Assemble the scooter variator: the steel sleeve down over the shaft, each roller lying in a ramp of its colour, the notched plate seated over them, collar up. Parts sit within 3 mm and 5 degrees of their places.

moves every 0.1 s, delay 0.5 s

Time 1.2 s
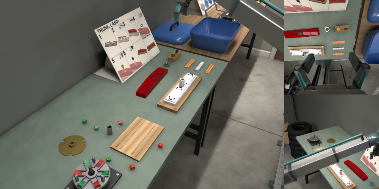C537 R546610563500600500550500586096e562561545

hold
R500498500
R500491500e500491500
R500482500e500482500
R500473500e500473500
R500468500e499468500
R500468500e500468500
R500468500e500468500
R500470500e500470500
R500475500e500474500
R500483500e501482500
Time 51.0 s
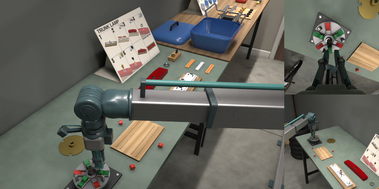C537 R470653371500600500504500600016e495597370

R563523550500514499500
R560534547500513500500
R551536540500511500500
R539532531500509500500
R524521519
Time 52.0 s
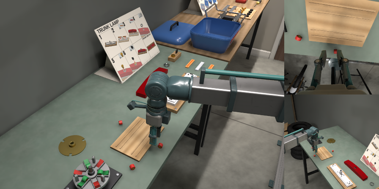C537 R513666406500600499537501593032e538609401

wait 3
R500504500
R500509500
R500514500500499500500
R500515500
R500513500
R500509500
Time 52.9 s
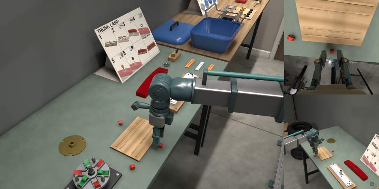C537 R514668407500600499538501593032e539610402

hold
R500502500
hold
R500500500500500500474
hold
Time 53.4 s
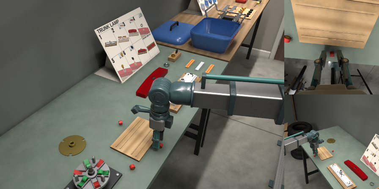C537 R514673407500600499537501593032e538614402

hold
hold
hold
hold
hold
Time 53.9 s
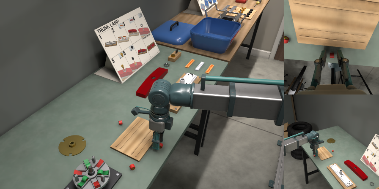C537 R514674407500600499537501593028e538615402

hold
R500493500
R498484499
R493468494501502501500
R485455487502505502500
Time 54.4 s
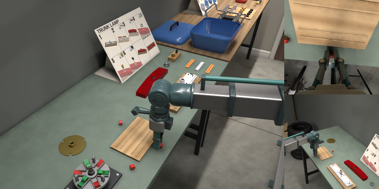C537 R514674407500600499537501593013e538615402

R471447475503511505500
R458447464504516507500
R447459455505519509500
R442473450506521510500
R439486447507523510500
R438493446508523510500
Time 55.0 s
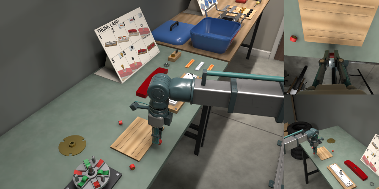C537 R511663405498600501540500592013e536604398

R438498445509523510500
R439499446509523509500
R444500450508521508500
R451500456508519506500
R464502468506514505500
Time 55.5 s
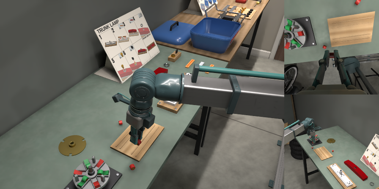C537 R490649386488599511564499577013e520595375

R477504479504509503500
R488504489
R495503496
hold
hold
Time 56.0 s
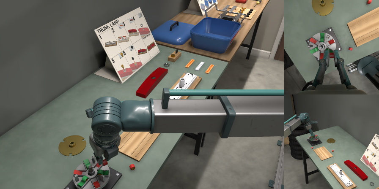C537 R467649365483595527584500554013e500596350

hold
hold
hold
hold
R500506499
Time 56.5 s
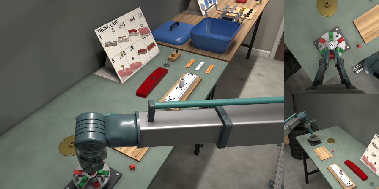C537 R463650361483594530587500549013e497598347

R501512499
R501518499
R501521499
R500519500
R500516500
R500512500
R500508500
R500505500
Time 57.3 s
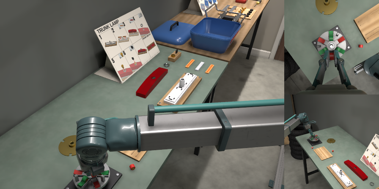C537 R463655361483594531587500549013e498602347

R500502500
hold
hold
R500500500500500500514
R500500500500500500503
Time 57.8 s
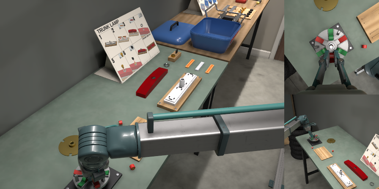C537 R463660361483594530587500549013e498606347

hold
hold
hold
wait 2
R500494500
R500487500
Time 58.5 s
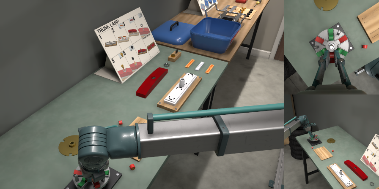C537 R463660361483594530587500549016e498607347

R500480500
R501477503
R503483513499501499500
R505490526497502498500
R509496544494504497500
R512499559492505496516
R515500571491506496500
